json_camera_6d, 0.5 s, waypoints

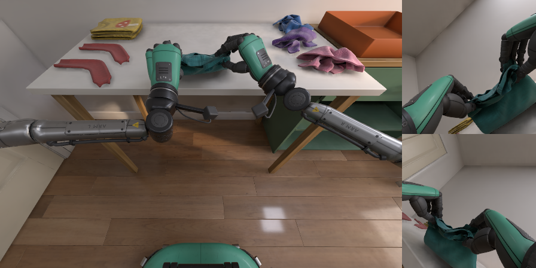R 55 -215 395, -63 -33 71, -25 -77 -58, 4, tips 14 33 126, 22 53 126, 1 51 127, -13 47 122, -28 49 110. L -65 -208 394, 0 -55 83, 0 83 55, 1, tips 15 -36 126, 22 -53 126, 1 -51 126, -12 -47 122, -28 -49 109. Base. Head 0 32. Camera 1084, 0 -59 -81
{"right": {"position": [0.055, -0.215, 0.395], "rotation": [-0.738, 0.542, -0.402, -0.251, -0.774, -0.581], "gripper": 0.004, "thumb": [0.014, 0.033, 0.126], "index": [0.022, 0.053, 0.126], "middle": [0.001, 0.051, 0.127], "ring": [-0.013, 0.047, 0.122], "little": [-0.028, 0.049, 0.110]}, "left": {"position": [-0.065, -0.208, 0.394], "rotation": [1.000, 0.004, -0.003, -0.002, 0.833, 0.553], "gripper": 0.001, "thumb": [0.015, -0.036, 0.126], "index": [0.022, -0.053, 0.126], "middle": [0.001, -0.051, 0.126], "ring": [-0.012, -0.047, 0.122], "little": [-0.028, -0.049, 0.109]}, "base": [0.000, 0.000, 0.000], "head": [-0.001, 0.559]}

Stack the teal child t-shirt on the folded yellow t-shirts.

{"right": {"position": [0.056, -0.322, 0.333], "rotation": [-0.855, 0.418, -0.306, -0.328, -0.895, -0.303], "gripper": 0.000, "thumb": [0.019, 0.074, 0.106], "index": [0.019, 0.032, 0.116], "middle": [0.006, 0.038, 0.120], "ring": [-0.012, 0.047, 0.122], "little": [-0.028, 0.050, 0.110]}, "left": {"position": [-0.063, -0.337, 0.354], "rotation": [0.983, 0.145, -0.112, -0.113, 0.963, 0.246], "gripper": 0.000, "thumb": [0.020, -0.077, 0.105], "index": [0.018, -0.029, 0.115], "middle": [0.005, -0.040, 0.120], "ring": [-0.012, -0.048, 0.122], "little": [-0.028, -0.050, 0.109]}, "base": [0.000, 0.000, 0.000], "head": [-0.001, 0.559]}
